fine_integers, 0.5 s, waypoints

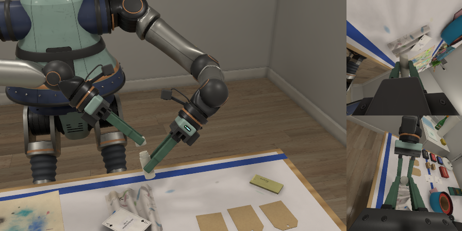R 503 175 152, 31 71 -63, 92 -7 38, 24. L 529 194 90, 17 -73 -67, 93 -11 35, 24. Camera 1227 93 623, -85 19 -49, 23 97 -1
50324,17548,15181,-17591,-19357,-11796,2400,52861,19359,8963,18559,14234,-4369,2364

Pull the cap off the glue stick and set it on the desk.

49940,22116,10634,-20233,-17245,-8842,34,54278,31556,8569,16074,16264,-4338,0
